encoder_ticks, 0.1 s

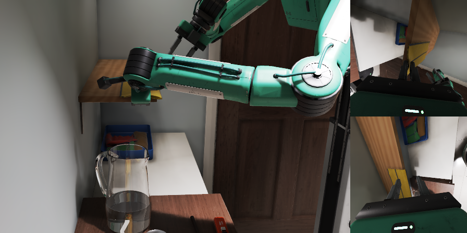R joints 44 33 -67 128 22 -100 -16, 502 -105 421, 56 -1 -83, -83 0 -56, 44. L joints 33 30 -34 80 98 -72 -164, 626 129 362, 1 -87 -50, 0 -50 87, 8. Torso joints 938. Base. Camera 639 1175 618, -10 -95 -30, -99 10 2
2552,2428,1281,3510,2298,908,1865,44,2424,2395,1656,2959,3160,1227,184,8,938,0,0,2048

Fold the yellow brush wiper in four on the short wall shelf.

2552,2428,1281,3510,2298,908,1865,45,2425,2397,1654,2963,3156,1227,190,5,938,0,0,2048
